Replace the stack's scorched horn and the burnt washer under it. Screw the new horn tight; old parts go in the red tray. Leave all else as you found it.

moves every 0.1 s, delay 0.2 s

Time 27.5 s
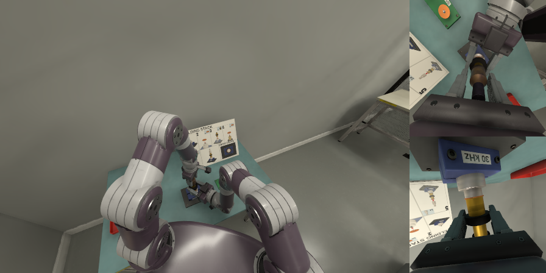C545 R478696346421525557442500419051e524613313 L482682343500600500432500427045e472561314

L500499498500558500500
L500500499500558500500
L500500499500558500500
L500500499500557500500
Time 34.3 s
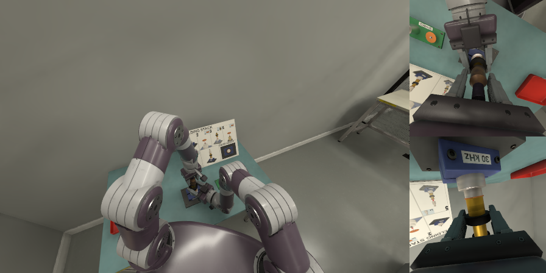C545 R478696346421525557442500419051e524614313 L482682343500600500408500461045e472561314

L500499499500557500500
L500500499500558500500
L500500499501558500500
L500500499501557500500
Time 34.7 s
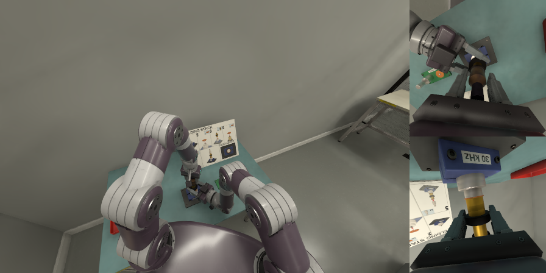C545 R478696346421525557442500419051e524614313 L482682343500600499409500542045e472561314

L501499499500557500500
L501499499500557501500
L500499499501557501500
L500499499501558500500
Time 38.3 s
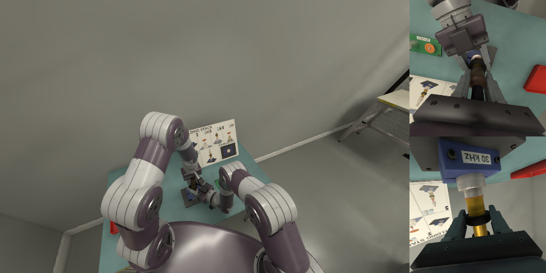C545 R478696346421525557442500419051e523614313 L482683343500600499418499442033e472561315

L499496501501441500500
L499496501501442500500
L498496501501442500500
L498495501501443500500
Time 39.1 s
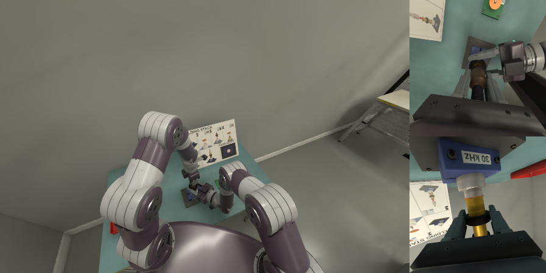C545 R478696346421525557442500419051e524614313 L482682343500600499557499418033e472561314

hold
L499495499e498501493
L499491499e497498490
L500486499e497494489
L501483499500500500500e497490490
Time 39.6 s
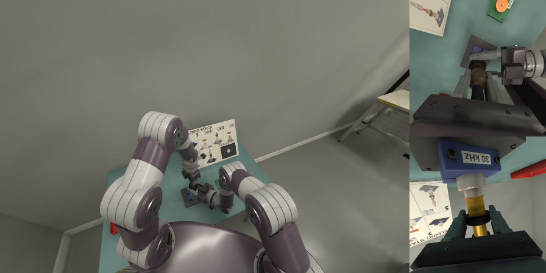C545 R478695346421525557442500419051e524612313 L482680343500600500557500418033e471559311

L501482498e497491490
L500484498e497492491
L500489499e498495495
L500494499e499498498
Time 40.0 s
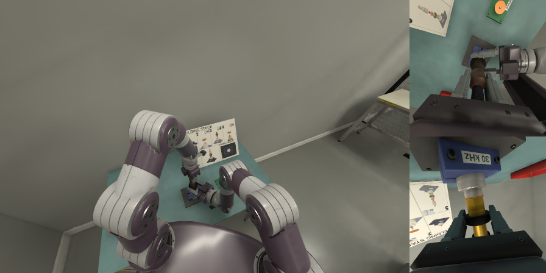C545 R478695346421525557442500419051e524612313 L482673343500600500557500418033e470555307

Le500500499
hold
hold
hold
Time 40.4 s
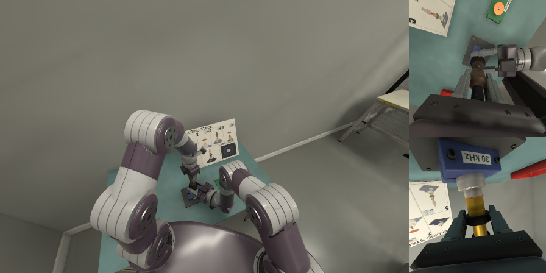C545 R478695346421525557442500419051e524612313 L482671343500600499557500418033e469555307

R500499499501500500529 L494498497500498500500
L486498495500495500500
L474498491500491500500
R501499498 L464499488501487500500
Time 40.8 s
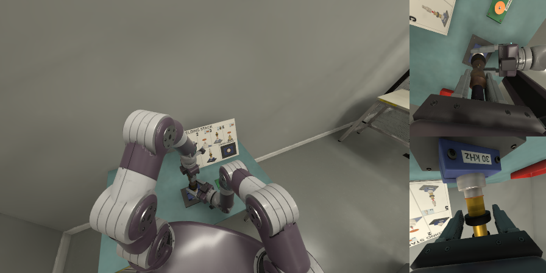C545 R478695346421525557442500419080e524613313 L479671342500600499560499420033e468554306

R505498495 L457502486500484501500
R510496492 L456504486500483501500
R519493487 L456506486500482501500
R525492482 L458508487500482502500
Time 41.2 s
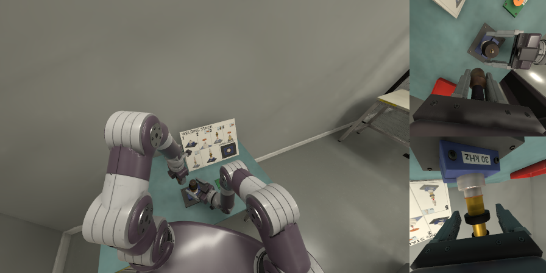C545 R480694344421525557442501419080e525612313 L463672338501600500575499434033e460553304

R524492483500500501500 L459510487500481502500
R519494486 L460512487500481501500
R512496491 L460512488500482501500
R506497494 L461512489500482502500
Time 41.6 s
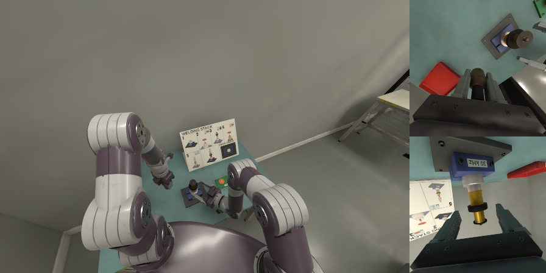C545 R489692338422525557441500419080e533610314 L445677333501600500590499456033e450555305

R504498496 L460512487499482502500
L460512488500482501500
L459512488500482501500
L458513487500482501500
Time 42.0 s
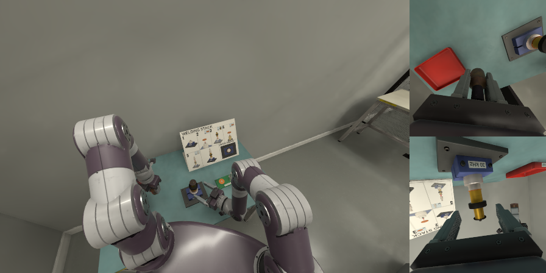C545 R491691337421524557441500419080e535610314 L429682329501600500598499480033e439559307

L456513486500482501500
L455514486500482502500
L452515485499482502500
L451515485499483501500
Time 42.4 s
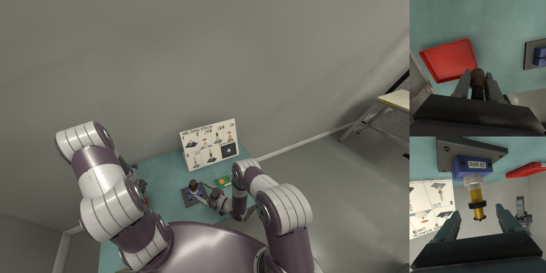C545 R491691337421524557442500419080e535610314 L411689324501600500600499506033e426565306

L450515485500484501500
L451518486500485501500
L459525488500488501500
R501499499 L467533490500491502500
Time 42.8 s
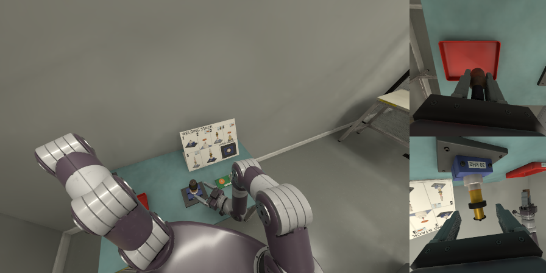C545 R491691337421524557441500419080e535610314 L388698319501600500595499531033e412573303

L479532494500495502500
L489525497500497501500
L496515498
L499508498
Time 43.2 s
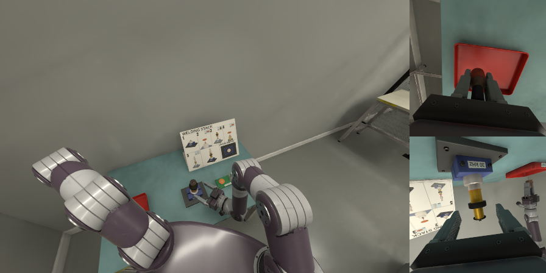C545 R491691336421524557441500419080e536610314 L381709317501600500593500538033e403586303

L500503499
R501499499 L500501499
hold
L501499499
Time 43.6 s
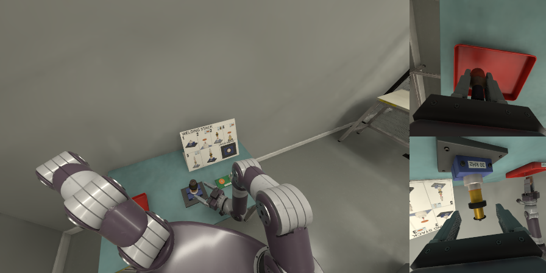C545 R491691337421524557441500419080e535610314 L380712316500600500592500538033e401588304

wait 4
L501498500
hold
hold
hold
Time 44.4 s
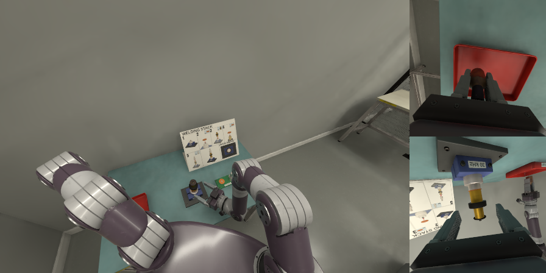C545 R491691337421524557441500419080e535610314 L381712317500600500592500538033e401588304

L501503499
L501509499
L501515499
L500518499
L500516499
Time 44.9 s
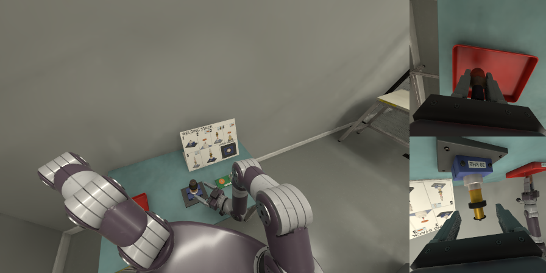C545 R491691337421524557441500419080e535610314 L381715317500600500592500538033e400592304

L500512499500500501519
L501505499
hold
hold
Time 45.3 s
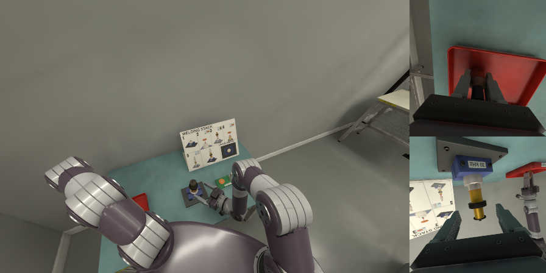C545 R491691337421524557441500419080e536610314 L381722317500600499592500538052e399597305

hold
hold
L501492499
L501483499
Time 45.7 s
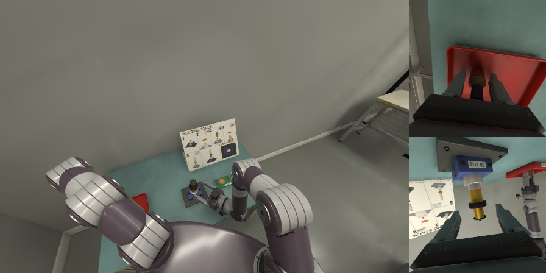C545 R491691337421524557441500419080e535610314 L380722317500600500592500538052e399597305

L501469499
L502458499
L507450500500501500500
L514450502500503499500
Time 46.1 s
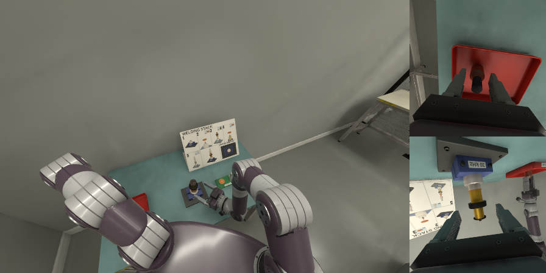C545 R491691337421524557441500419080e535610314 L381708317499600500593501538052e402587303

L528459506500507499500
L542470510500511499500
L551480512500514499500
L553485513500516499500
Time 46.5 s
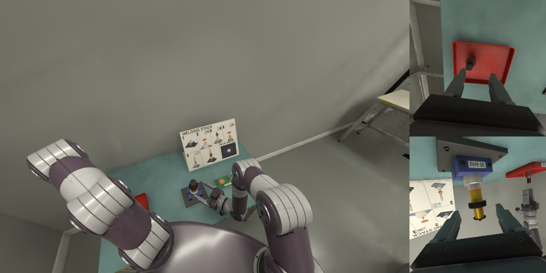C545 R491691337421524557441500419080e535610314 L393693320499600500596501527052e413571302

L553486513499518499500
L552486512500519499500
L550487511500519499500
L548488511500519499500
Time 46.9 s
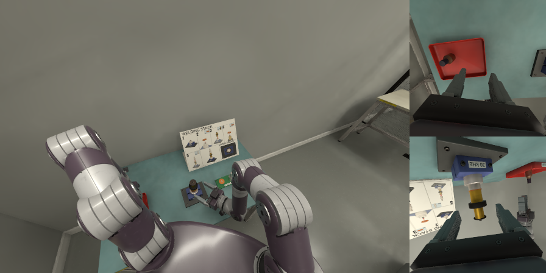C545 R491691337421524557441500419080e535610314 L412688325499600500600501506052e428564306

L546488511500519499500
L545489510500519499500
L543489510500519498500
L543489510500519498500
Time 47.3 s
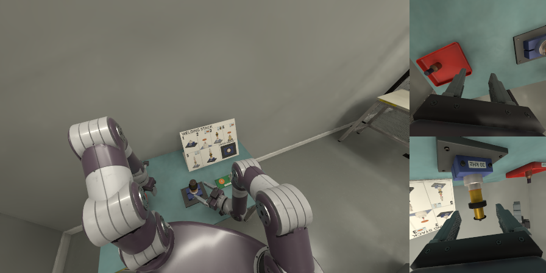C545 R491691337421524557441500419080e535610314 L430683329498600499598501479052e441559307

L543489509500518499500
L542489510501519499500
L543489510500519498500
L544489510500519498500
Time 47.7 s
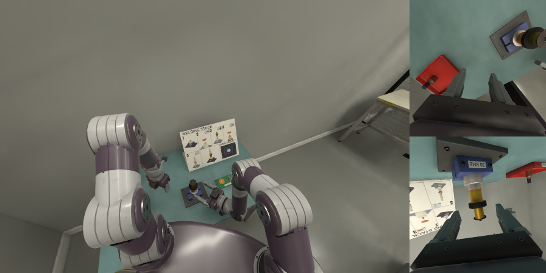C545 R491691337421524557441500419080e535610314 L449678334499600500587501451052e452556307

L545490510500519499500
L546491511500519499500
L548494511500518499500
L547496511500517498500
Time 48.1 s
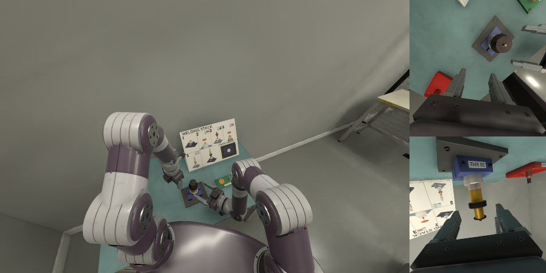C545 R491691337421524557441500419080e535610314 L468674339498600500571501429052e462555306

L538503509500513498500
L526509506500509499500
L514510503500505499500
L506508501
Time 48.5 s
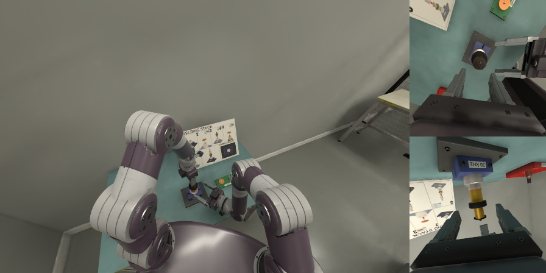C545 R491691336421524557441500419080e534610314 L481677342499600499558500419052e470557309

hold
L500502499
hold
hold
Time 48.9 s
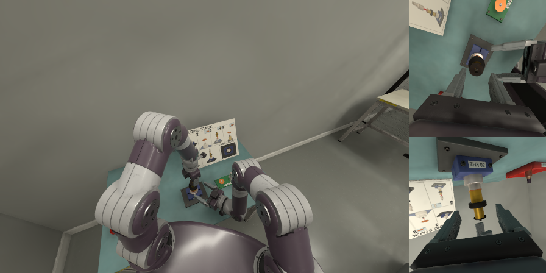C545 R491691336421524557441500419080e535610314 L482678342500600500557500418052e471559311

hold
L500503499
L500508500
L499514501
L499517502
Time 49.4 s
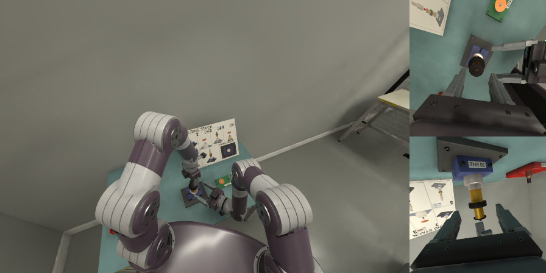C545 R491691337421524557441500419080e535610314 L482680342500600499557500418052e471560312

L500515501
L500510500
hold
hold
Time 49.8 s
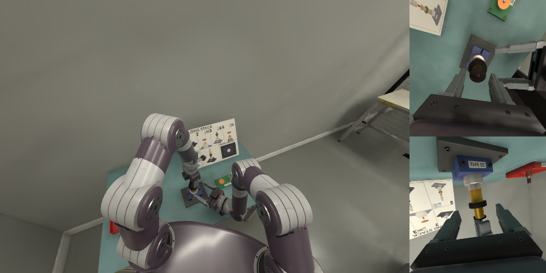C545 R491691336421524557441500419080e535610313 L482687343500600499557499418052e473564316

hold
L501500499500500500460
L501500499500500500460
L500499499500500500460
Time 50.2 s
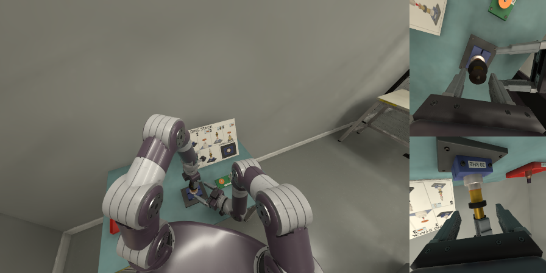C545 R491691336421524557441500419080e535610314 L482687343500600499557500418052e473565317

hold
hold
L500496499
L501492499
L501487499
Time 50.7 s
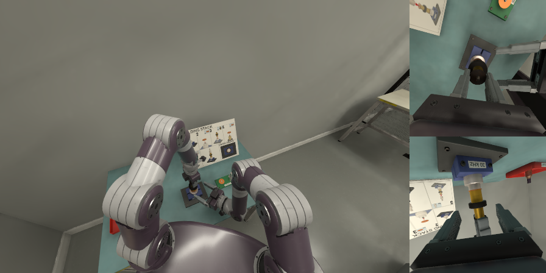C545 R491691336421524557441500419080e535610313 L482686343500600499557500418036e472564316

L500483499
L500483498
L500485498
L500490499
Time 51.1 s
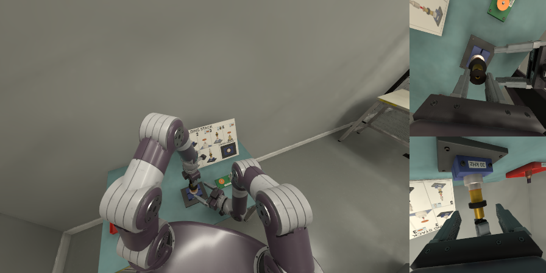C545 R491691336421524557442500419080e535610314 L482681343500600500557500418036e471560312

L500495500
L501498499
hold
L500499499
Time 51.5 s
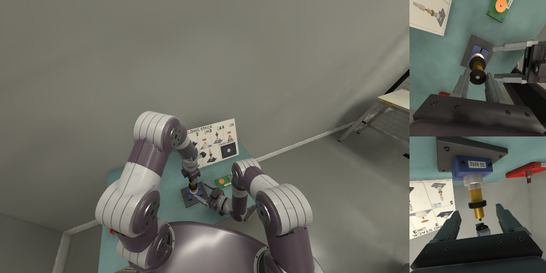C545 R491691337421524557441500419080e535610314 L482678343500600499557500418036e471559311

hold
L499499499
L494499497501498500500
L486499495501495500500
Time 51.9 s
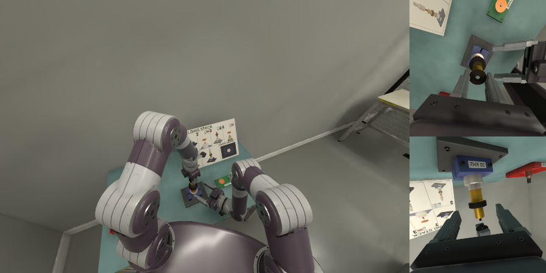C545 R491691336421524557441500419080e535610314 L482678343500600499557500418036e471559311

L473499492500491500500
L462500490500486500500
L456502489500483501500
L454504489500482501500
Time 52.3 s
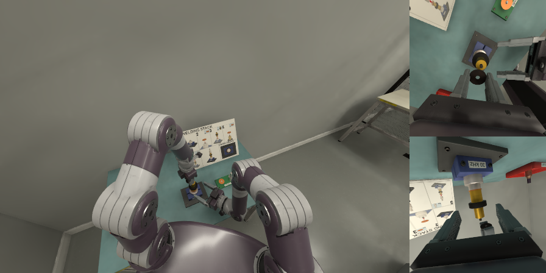C545 R491691336421524557442500419080e534610314 L474678341501600500565499424036e465557310

L454507488500482501500
L456510488500481502500
L457511489500481502500
L458512489500482501500
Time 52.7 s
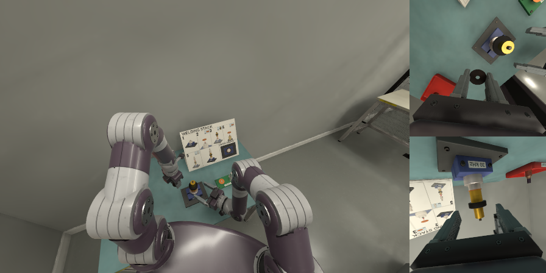C545 R491691337421524557442500419080e535610314 L455680337501600500582499443036e454558310

L458513489500482501500
L457513489499481501500
L457513489500481502500
L457513489500481502500
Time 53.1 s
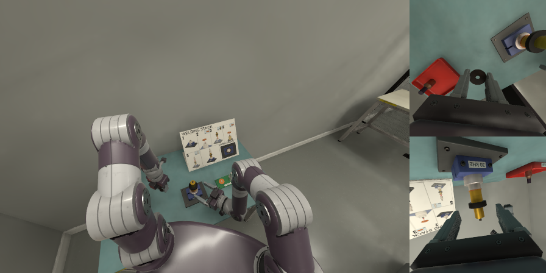C545 R491691337421524557442500419080e535610314 L435687333501600500596499470036e442562312

L455514488500482501500
L454515488500482501500
L452516488500482501500
L452519488500483502500
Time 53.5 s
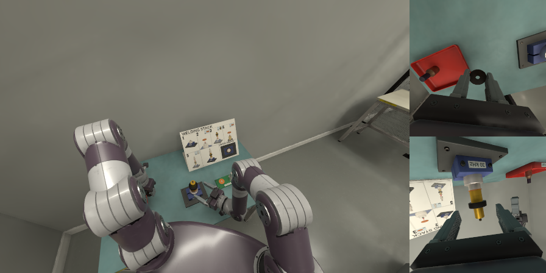C545 R491691337421524557442500419080e535610314 L419692329501600500600499493036e428568311

L458528489500486502500
L467536491500489501500
L479535494500493501500
L490528497
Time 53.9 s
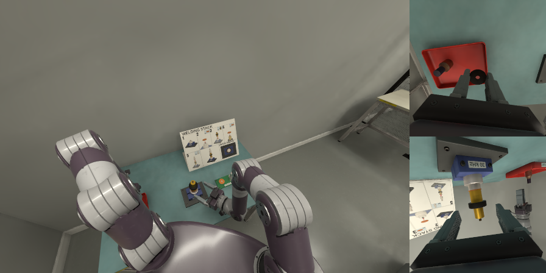C545 R491691337421524557441500419080e535610314 L402703325501600500599499516036e414579311

L497518498
L499510499500500501500
L500505499
hold
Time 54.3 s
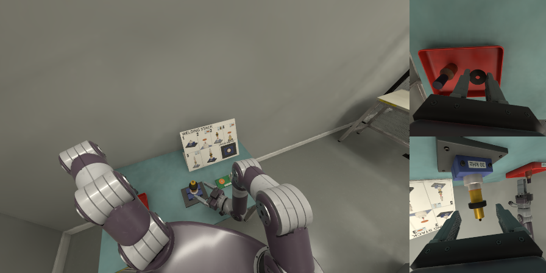C545 R491691336421524557441500419080e535610314 L397714324500600500598500520036e410587312

hold
hold
L501505499
L501511499
